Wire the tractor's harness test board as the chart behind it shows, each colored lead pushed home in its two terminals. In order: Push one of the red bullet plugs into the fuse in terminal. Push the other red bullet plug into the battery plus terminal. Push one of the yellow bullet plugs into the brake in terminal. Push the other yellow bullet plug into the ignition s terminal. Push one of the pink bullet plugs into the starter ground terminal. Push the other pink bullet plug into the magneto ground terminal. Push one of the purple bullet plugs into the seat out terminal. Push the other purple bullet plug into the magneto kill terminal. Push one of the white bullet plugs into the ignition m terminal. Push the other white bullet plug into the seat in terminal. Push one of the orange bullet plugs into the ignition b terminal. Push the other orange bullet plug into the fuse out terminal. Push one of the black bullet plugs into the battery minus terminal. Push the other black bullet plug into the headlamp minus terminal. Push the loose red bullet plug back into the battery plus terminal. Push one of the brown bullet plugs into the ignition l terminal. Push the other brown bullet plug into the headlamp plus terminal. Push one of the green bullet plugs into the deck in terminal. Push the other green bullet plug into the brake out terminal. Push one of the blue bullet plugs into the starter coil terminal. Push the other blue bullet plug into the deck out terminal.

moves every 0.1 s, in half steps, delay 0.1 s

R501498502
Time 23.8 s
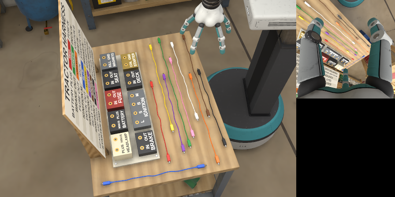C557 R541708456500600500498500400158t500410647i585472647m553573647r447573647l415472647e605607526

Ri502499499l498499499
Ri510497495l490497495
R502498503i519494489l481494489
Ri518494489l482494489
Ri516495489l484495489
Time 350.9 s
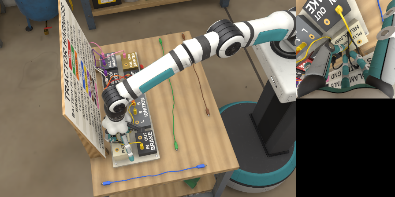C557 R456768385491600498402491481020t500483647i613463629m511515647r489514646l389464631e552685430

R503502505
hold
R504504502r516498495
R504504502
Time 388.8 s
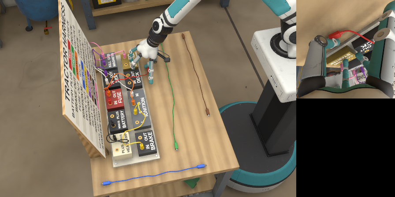C557 R475783485454588491413453483060t500462647i611464631m523531646r478531647l387464629e566648479

R517496500
R510494500
R503486501
R498474501t500501500
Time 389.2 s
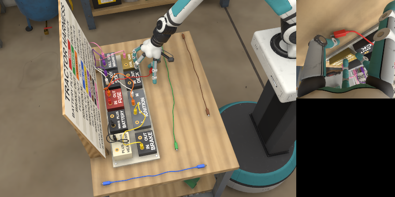C557 R478782485454588491413453483061t500461647i611464631m523531646r478531647l387464629e568646479

R497458499
R500450500
R502450499
R503454501
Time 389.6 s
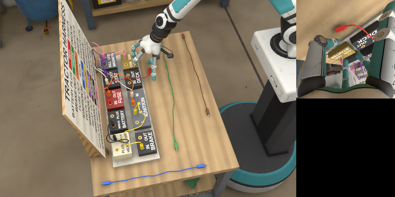C557 R477773485454588491413453483060t500462647i611464631m523531646r478531647l387464629e573641478

R501468502
R501484502
R500494500
hold
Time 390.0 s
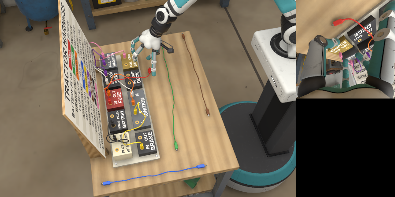C557 R477768485454588491413453483060t500462647i611464631m523531646r478531647l387464629e576639477

hold
R503498501
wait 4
R502498499
hold
hold
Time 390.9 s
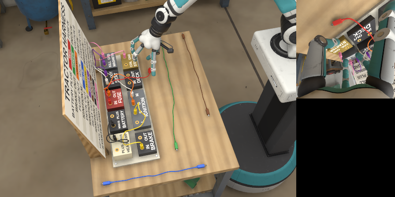C557 R477767485454588491413453483060t500462647i611464631m523531646r478531647l387464629e576639477

hold
R503494501t500503500i502499498m498498500r502497500
R502488499500498500500t500505500m496495500r503496500
R503484498503490493500m494492500r503496500
R504484499505482489500t500505500m497496500r503496500
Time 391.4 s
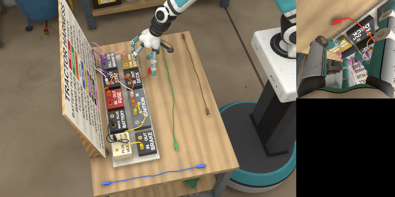C557 R477766484456589490413455480051t500467647i611464631m519527647r480528647l387464629e576639477

R506486498507476486500t500505500m497496500r503496500
R509492496509472482500t500501500m500499500r501499500
R511498495511472481500t500508497i501500499m495493497r505493497l502500502
R511502495511472481500t500501500i502500498m499499500r501499500l500499500
